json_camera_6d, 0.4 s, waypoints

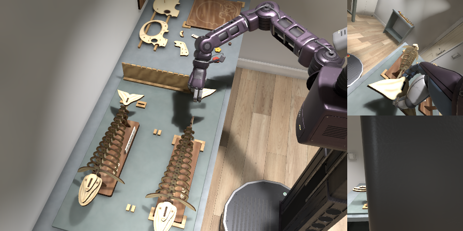R 105 -88 1375, 1 58 81, -26 79 -56, 52, tips 13 7 105, 21 71 105, 5 72 105, -8 36 47, -19 35 42. Base. Camera 1289, 0 -58 -81
{"arm": {"position": [0.105, -0.088, 1.375], "rotation": [0.965, 0.209, -0.156, -0.261, 0.787, -0.560], "gripper": 0.052, "thumb": [0.013, 0.007, 0.105], "index": [0.021, 0.071, 0.105], "middle": [0.005, 0.072, 0.105], "ring": [-0.008, 0.036, 0.047], "little": [-0.019, 0.035, 0.042]}, "base": [0.000, 0.000, 0.000]}

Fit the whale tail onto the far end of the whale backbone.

{"arm": {"position": [0.076, -0.015, 1.357], "rotation": [0.965, 0.211, -0.154, -0.261, 0.784, -0.562], "gripper": 0.037, "thumb": [0.015, 0.030, 0.101], "index": [0.019, 0.055, 0.103], "middle": [0.006, 0.066, 0.104], "ring": [-0.008, 0.035, 0.047], "little": [-0.018, 0.035, 0.042]}, "base": [0.000, 0.000, 0.000]}
